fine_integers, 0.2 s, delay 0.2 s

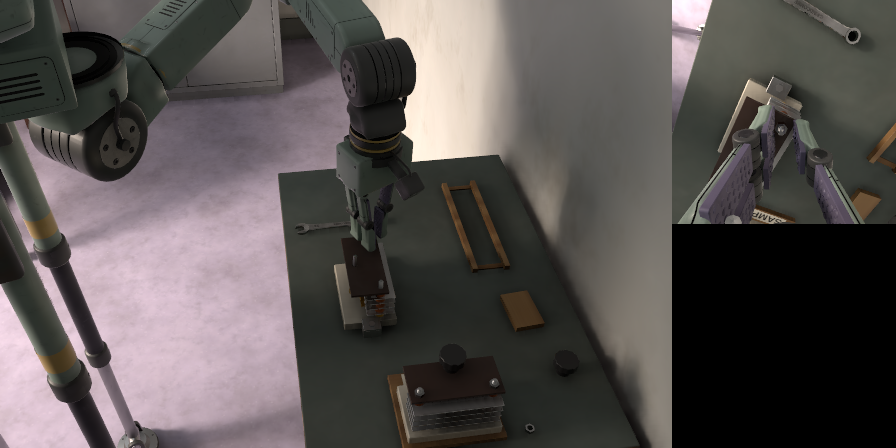R 551 -183 869, 0 0 -100, 98 22 0, 16. Base. Camera 260 -808 1528, 26 68 -69, 93 -36 -1
55104,-18261,86927,19623,24523,-29,1597,0,0,0

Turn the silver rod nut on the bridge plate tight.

55040,-18240,86549,14489,27865,-45,0,12,2,2
